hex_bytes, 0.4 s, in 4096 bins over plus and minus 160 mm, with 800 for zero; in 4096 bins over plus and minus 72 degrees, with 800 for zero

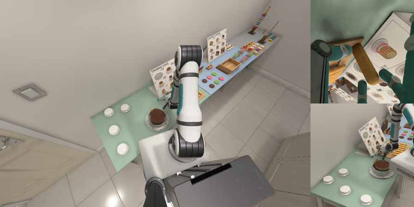R 136 826 620, -1 62 79, -1 -79 62, 64, tips 0 -41 147, 109 -35 133, 23 33 146, -23 32 147, -113 -37 129. Base. Camera 888, 0 84 54, 100 0 0

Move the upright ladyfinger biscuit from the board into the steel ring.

8038C97E2A517FE81C954800800800800800800800800800800800800800800800800800800
